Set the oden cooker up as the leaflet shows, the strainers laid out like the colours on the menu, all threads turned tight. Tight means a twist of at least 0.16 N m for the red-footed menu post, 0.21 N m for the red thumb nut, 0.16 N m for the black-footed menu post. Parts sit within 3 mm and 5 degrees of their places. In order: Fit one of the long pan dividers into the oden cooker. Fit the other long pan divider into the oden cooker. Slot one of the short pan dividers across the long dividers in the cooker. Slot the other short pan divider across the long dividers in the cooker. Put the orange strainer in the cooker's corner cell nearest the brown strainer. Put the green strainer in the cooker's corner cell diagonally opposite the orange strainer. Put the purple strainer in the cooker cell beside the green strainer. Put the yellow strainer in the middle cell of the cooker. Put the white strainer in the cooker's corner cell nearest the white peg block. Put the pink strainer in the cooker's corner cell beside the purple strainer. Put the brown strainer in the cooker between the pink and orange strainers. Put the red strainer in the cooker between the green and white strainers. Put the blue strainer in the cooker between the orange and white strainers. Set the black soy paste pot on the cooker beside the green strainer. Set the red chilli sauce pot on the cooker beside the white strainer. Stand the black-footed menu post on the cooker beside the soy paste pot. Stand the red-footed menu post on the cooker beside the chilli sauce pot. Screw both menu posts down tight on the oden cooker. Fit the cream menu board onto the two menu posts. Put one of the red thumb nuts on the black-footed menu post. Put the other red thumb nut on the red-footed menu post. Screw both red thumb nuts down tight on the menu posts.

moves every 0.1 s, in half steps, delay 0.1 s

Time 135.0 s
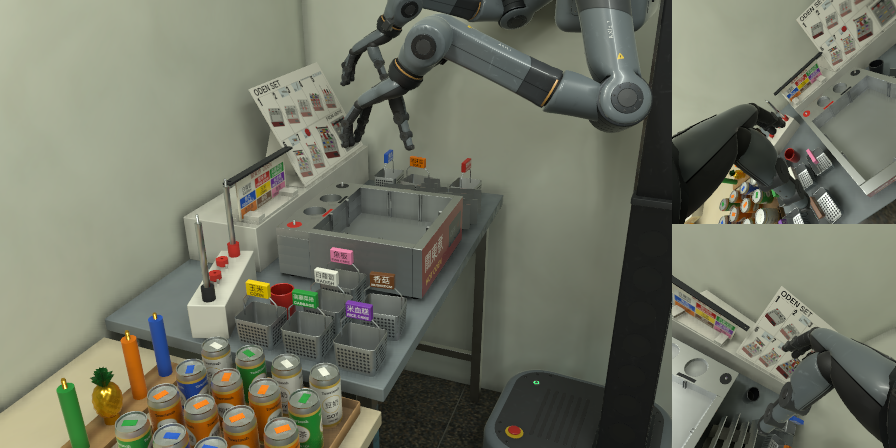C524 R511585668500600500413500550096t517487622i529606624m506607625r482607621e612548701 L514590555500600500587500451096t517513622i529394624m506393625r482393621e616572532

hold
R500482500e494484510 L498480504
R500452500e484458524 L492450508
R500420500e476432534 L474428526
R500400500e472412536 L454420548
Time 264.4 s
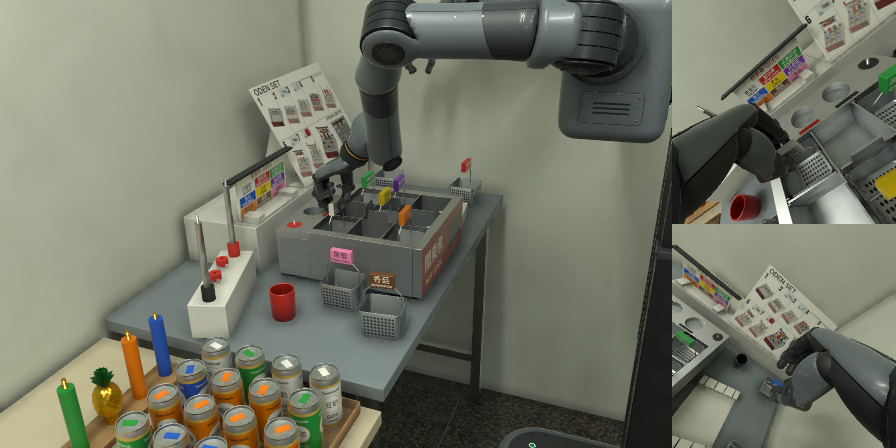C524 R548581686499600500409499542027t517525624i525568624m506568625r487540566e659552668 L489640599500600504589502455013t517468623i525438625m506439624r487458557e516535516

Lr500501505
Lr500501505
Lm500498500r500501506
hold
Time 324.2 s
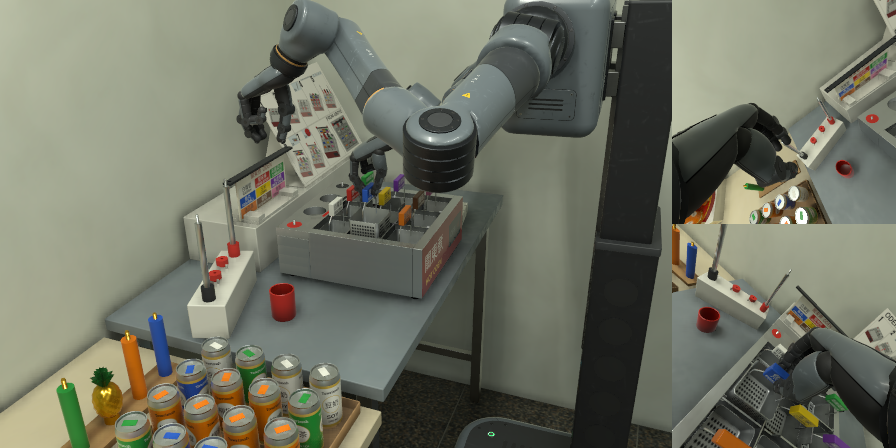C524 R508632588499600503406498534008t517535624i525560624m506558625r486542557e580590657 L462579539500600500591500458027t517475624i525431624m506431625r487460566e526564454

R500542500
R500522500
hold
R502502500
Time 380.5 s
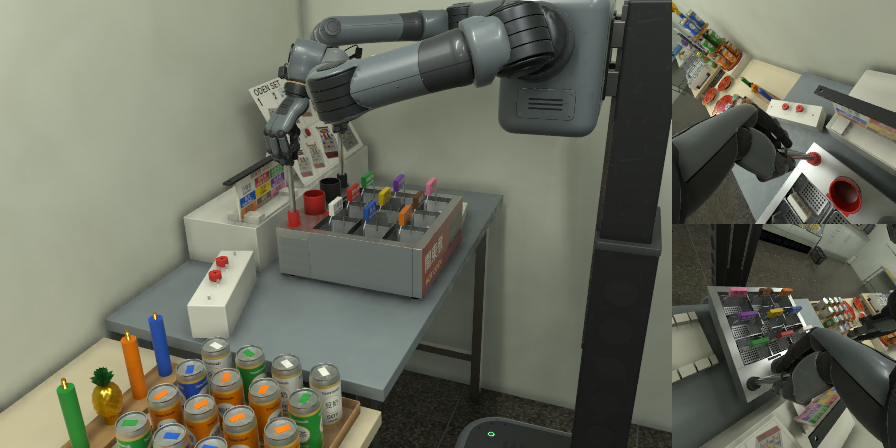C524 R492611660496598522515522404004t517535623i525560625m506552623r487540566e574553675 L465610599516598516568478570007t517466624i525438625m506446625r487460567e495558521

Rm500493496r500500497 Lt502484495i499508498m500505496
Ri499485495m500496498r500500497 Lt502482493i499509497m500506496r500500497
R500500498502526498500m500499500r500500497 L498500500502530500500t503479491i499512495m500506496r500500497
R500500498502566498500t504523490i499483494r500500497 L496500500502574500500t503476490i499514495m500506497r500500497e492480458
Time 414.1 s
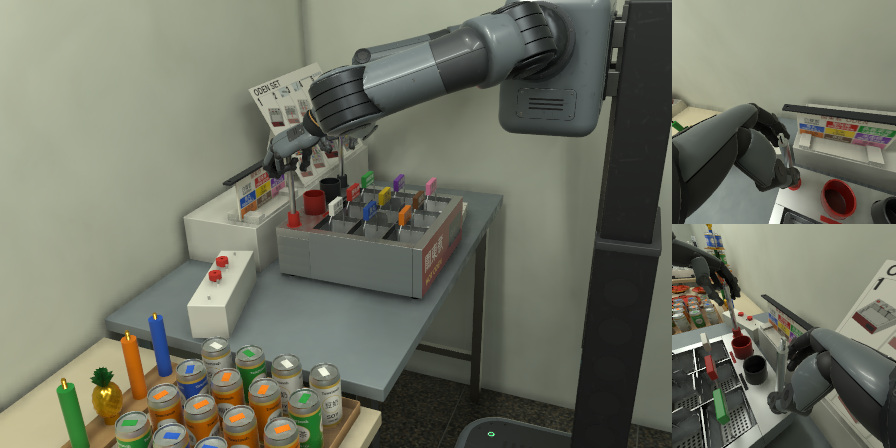C524 R492630660511585448402500479044t517516623i526577625m506577625r487540567e593562680 L464620599490586550598499521043t516483623i526423624m506423624r487460566e497559492

R502582500500500500500 L504596500
R502564502 L502592502e514548514
R500540502t500504500i500496500m500496500 L502578502e510534514
R500516500t500510500i499490500m500490500 L502556498
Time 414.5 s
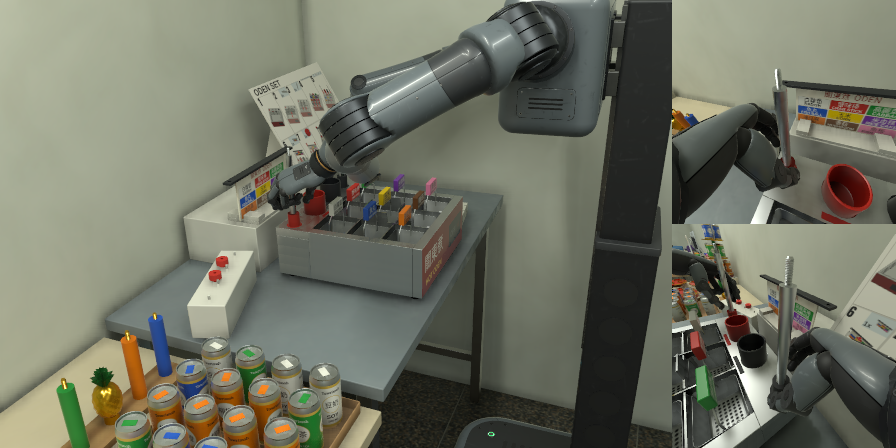C524 R492644661511585448402500478043t517517623i526576625m506576625r487540567e590570676 L464639600488585552598500522043t516483623i526423624m506423624r487460566e501570495

Rt500512500i499488500m500488500 L500538496t500496500i500504500m500504500
Rt500510500i499488500m500488500 Lt500490500i499509500m500510500
Rt500509500i500495500m500495500 Lt500489500i499511500m500512500
Rt500501499 Lt500490500i499511500m500512500
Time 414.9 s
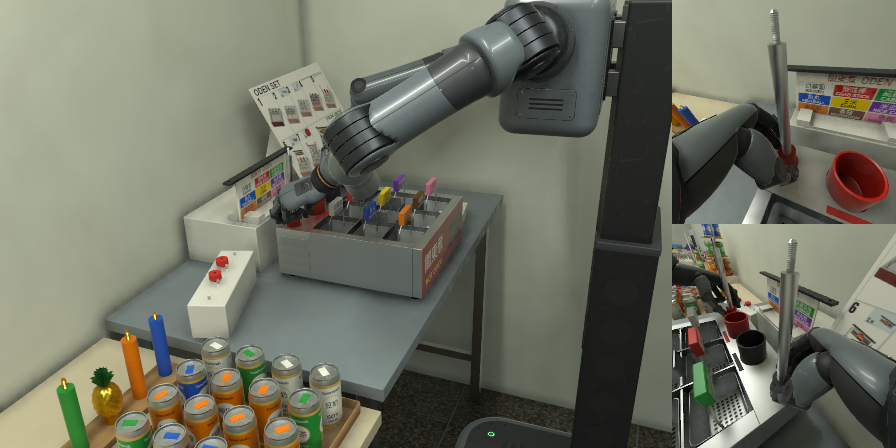C524 R492645660511585448402500479022t517526624i525565625m506564625r487540567e590570676 L465644599488585552598500522027t516475623i526431624m506432625r487460566e502573496

Rt501514496i499493497m500493496r500500498 L500500500t500493500m500504500
Rt503526491i499487495m500487494r500500497 Lt501496498i500501499m500501498
Rt504531488i499484494m500485493r500500497 Lt502483494i500506497m500506496r500500498
Rr500500497 Lt504472489i499513495m500513494r500500497
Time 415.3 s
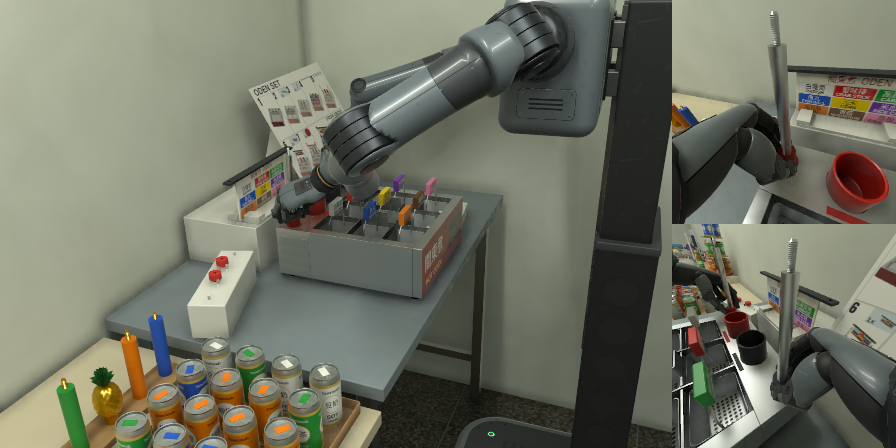C524 R492645660511585448402500478019t517528623i525563624m506563624r487540564e590570676 L464644599488585552598500522021t517471623i525433624m506434624r487460566e502573496

Rt504531488i499484495m500484493r500500497 Lt503472489i499515495m500514494r500500497
Rr500500497 Lt503472489i499516495m500516494r500500497
Rr500500497 Lr500500497
Lr500500497
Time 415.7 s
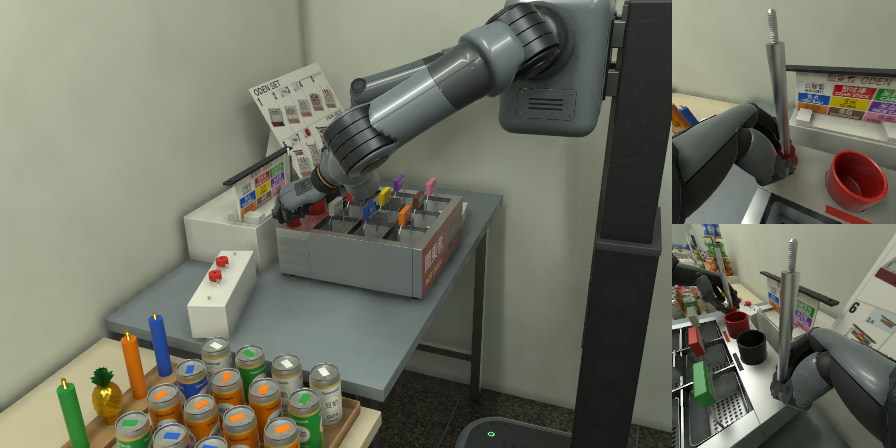C524 R492645660511585448402500478019t517528623i525563625m506563624r487540560e590570676 L464644599488585552598500522019t517470623i525434624m506435624r487460562e502573496

Ri499484494r500501497 Lr500500497
hold
Lt503471488r500499498
Rr500501499
hold
R500500502500504500500 L500500500500504500500r500499499
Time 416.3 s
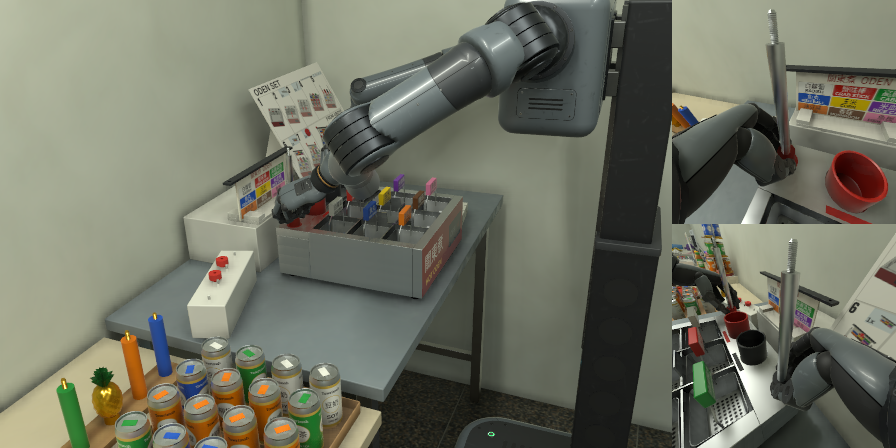C524 R492645660511585448402500478019t517528623i525563625m506563624r487542557e590570676 L464644599488585552598500522019t517470623i525434624m506435624r487459558e502573496

R502500502500512500500 L500500498502512500500
R502500502500518500500 L500500498502518500500
R502500502500520500500e520484512 L498500498500520498500
R502500502500522500500 L498498500500522498500
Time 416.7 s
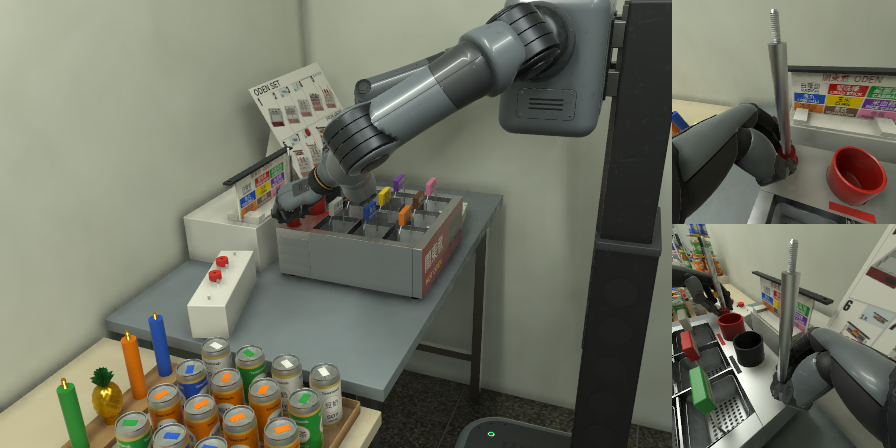C524 R492645660505585448401500489019t515528623i525563625m506563624r487542557e594568678 L464644599494585553599500511019t517470623i525434624m506435624r487458557e501571493

R502500502500522500500 L500498500500522500500
R500500502500518500500 L500498502500520500500t502472489m500513494r500499499
R500502502500514500500 L500500502500514500500
R500502502500510500500t508531488i499483494r500501500 L502500502502510500500t503472489i499516495m500514494
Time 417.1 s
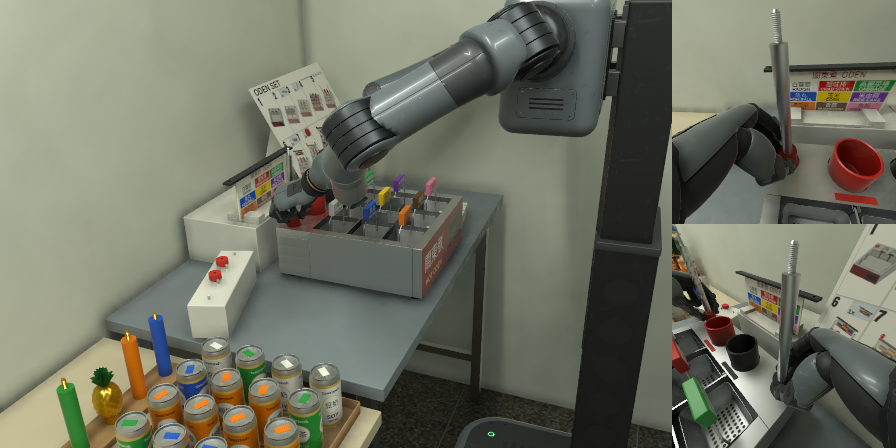C524 R492645660498585447400500503018t514528623i525563625m506563624r487542557e597565680 L464644599501585553600500497018t516469623i525434624m506436624r486457556e501568491

R500502502500508500500 L502498504502508500500e496490498
R500502502500508500500 L502498504500508500500
R500502502500508500500 L502498504500508498500
R500502502500508500500 L502498504500508498500
